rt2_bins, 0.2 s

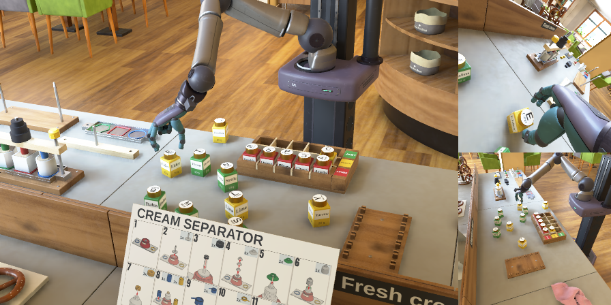R 572 -254 99, 0 0 -100, 49 -87 0, 58, tips 15 10 124, 24 83 126, 6 83 125, -10 40 66, -22 39 60. Base. Camera 1737 701 881, -74 -47 -48, -51 86 -5

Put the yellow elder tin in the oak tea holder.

0 129 128 117 128 130 132 129 128 133 128 128 123 128 128 124 128 128 128 128 128 128 128 128 128 128
